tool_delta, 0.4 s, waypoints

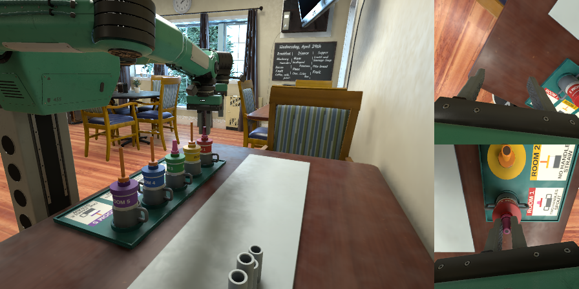R -39 194 820, 1 100 1, -98 0 21, 15. L 18 165 1040, 0 100 0, 0 0 -100, 72. Base. Camera 326, 1 28 96, 100 -2 0

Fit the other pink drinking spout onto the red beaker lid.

R502500520499501500494 L502500501500500500500 B500500500
